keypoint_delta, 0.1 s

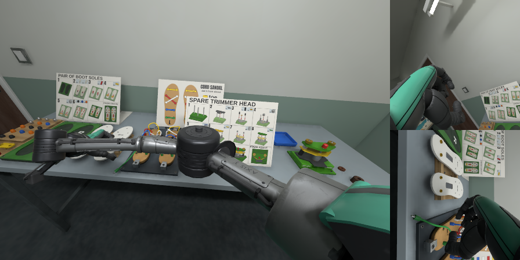R -294 369 372, 48 79 39, -63 0 78, 15, tips 17 25 106, 17 68 108, 7 43 74, -10 40 66, -21 39 59. L -398 -128 186, -33 65 68, 29 76 -58, 15, tips 17 -26 106, 17 -68 108, 7 -43 74, -10 -40 66, -21 -39 59. Base. Head -27 28. Camera 471, 3 55 83, 100 -5 0

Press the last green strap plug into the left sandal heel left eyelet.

R515501505476520486467519491t501500500i500500500m500500500r500500500l500500500 L500500501500497502502503496t500500500i500500500m500500500r500500500l501500500 B500500500
